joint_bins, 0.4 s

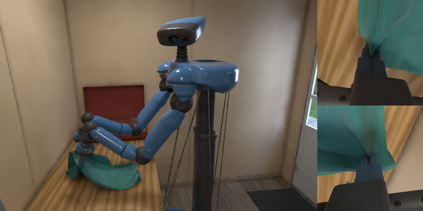R joints -16 35 83 -5 -100 -100, 670 -70 164, 33 0 -94, 86 40 30, 2. L joints -15 28 96 -5 -106 -64, 620 86 159, 31 0 -95, -93 -23 -31, 5. Torso joints 665. Base. Camera 297 1166 785, -11 -96 -27, -99 12 -2

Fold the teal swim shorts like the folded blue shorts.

130 124 166 122 121 126 0 121 131 155 118 125 123 0 128 128 128 128
